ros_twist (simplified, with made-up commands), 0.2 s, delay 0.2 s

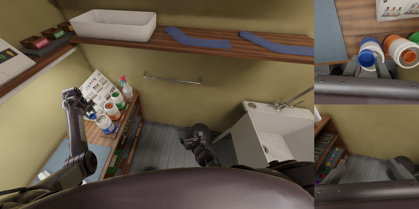R 362 -238 986, 78 0 -62, 0 -100 0, 104. L 555 389 1035, 0 0 -100, 88 -48 0, 40. Base. Head -7 53. Camera 129 -9 1649, 60 -7 -80, -12 -99 0

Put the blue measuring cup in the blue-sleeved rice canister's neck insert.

right_twist: {linear: {x: 0.000, y: -0.002, z: -0.001}, angular: {x: 0.00, y: 0.00, z: 0.00}}
right_gripper: {position: 0.104}
left_twist: {linear: {x: 0.000, y: -0.076, z: -0.043}, angular: {x: 0.00, y: 0.00, z: 0.00}}
left_gripper: {position: 0.038}
cmd_vel: {linear: {x: 0.000, y: 0.000}, angular: {z: 0.00}}
head: {pan: 0.00, tilt: 0.00}
